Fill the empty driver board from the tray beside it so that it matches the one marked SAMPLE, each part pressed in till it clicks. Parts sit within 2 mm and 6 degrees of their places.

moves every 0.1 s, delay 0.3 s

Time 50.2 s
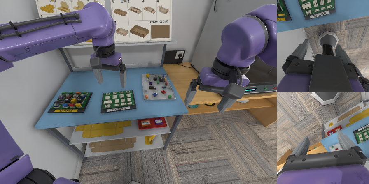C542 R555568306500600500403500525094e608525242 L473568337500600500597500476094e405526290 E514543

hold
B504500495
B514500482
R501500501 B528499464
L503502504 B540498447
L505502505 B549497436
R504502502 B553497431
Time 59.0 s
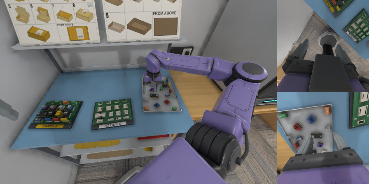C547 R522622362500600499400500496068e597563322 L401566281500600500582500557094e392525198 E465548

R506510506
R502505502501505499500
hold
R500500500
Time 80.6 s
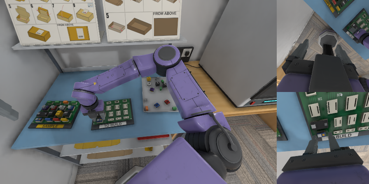C547 R449628322500600500598500520038e530549337 L401567281500600500582500557094e392525198 E465548

R556501544500482499500
R556501544500482499500
R556501545500481499500
R556501544500481500500
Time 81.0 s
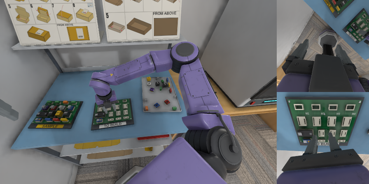C547 R465627334500600500593500538038e548549338 L401567281500600500582500557094e392525198 E465548

R556501544500482500500
R556501544500482500500
R556501545501482499500
R557501545501481499500
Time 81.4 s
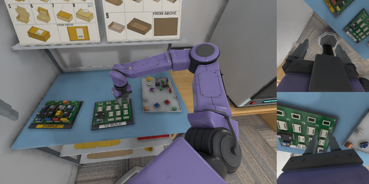C547 R483627349499600500583501556038e566551337 L401567281500600500582500557094e392525198 E465548

R557501545501481499500
R557501545500482499500
R556502545500482499500
R552503542500482499500
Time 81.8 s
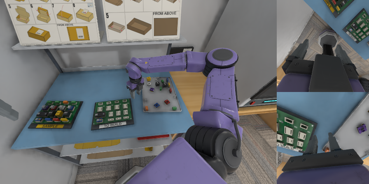C547 R501627363499600500570501571038e579554332 L401567281500600500582500557094e392525198 E465548

R546505536500482499500
R535507528501482499500
R523508518501482499500
R512507510501484499500
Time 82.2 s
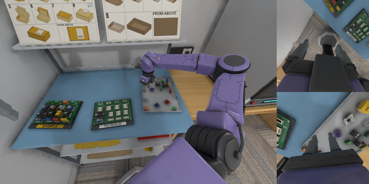C547 R518628376499600500554501584038e587557329 L401566281500600500582500557094e392525198 E465548

hold
R502502502
hold
hold
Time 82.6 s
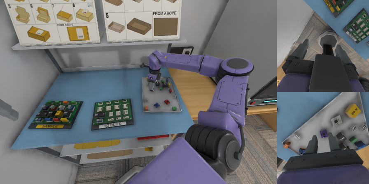C547 R525630382500600500537500593038e588559328 L401566281500600500582500557094e392525198 E465548

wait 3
R500506499
R501512499
R501518499
R501519499
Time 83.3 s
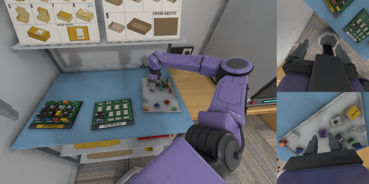C547 R526631382500600500535500594038e588559328 L401567281500600500582500557094e392525198 E465548

R500515500
R500510500
R500505500500500501500
R500502500
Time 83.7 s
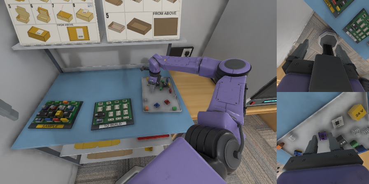C547 R526637382500600500535500594038e587560329 L401567281500600500582500557094e392525198 E465548

hold
R500500500500500500462
hold
hold
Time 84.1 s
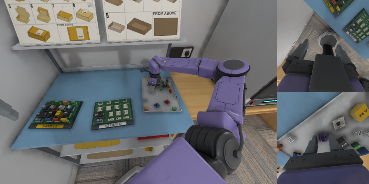C547 R526638382500600500535500594038e587560329 L401566281500600500582500557094e392525198 E465548

hold
R500499500500499500500
R500493500500496500500
R498486499500492500500
R492477496500486500500
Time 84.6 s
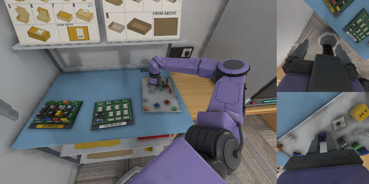C547 R526638382500600500535500594025e587560329 L401567281500600500582500557094e392525198 E465548

R484473491500481500500
R474475486500477500500
R467481483500475500500
R462488481500474500500
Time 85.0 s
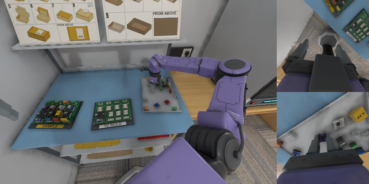C547 R525633381500600500526500597025e587559329 L401566281500600500582500557094e392525198 E465548

R461494480499474500500
R460497479499474500500
R460499479500474500500
R460500479500474500500
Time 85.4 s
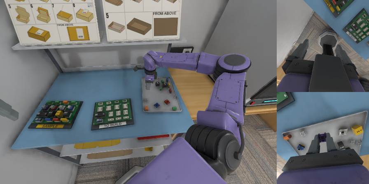C547 R515627376500600500499500600025e582554331 L401567281500600500582500557094e392525198 E465548

R460500478500474500500
R460500479500474501500
R459500479500474501500
R460500479500474501500
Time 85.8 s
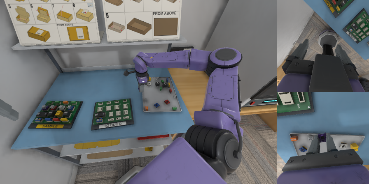C547 R502627370501600500470500595025e573551334 L401567281500600500582500557094e392525198 E465548

R460500479500474501500
R460500479500474500500
R460499479500474500500
R460499479500474500500
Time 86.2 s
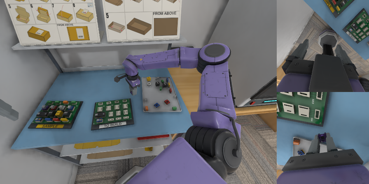C547 R489627363500600500444500583025e563548336 L401566281500600500582500557094e392525198 E465548

R460500479500474501500
R460500479499474501500
R460500479499474501500
R460500479500474500500
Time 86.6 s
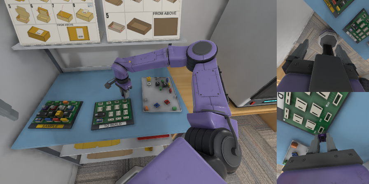C547 R476627357501600500423500563025e552547338 L401567281500600500582500557094e392525198 E465548

R460500479500474500500
R459500479500474500500
R459500479500474501500
R460502479500474501500
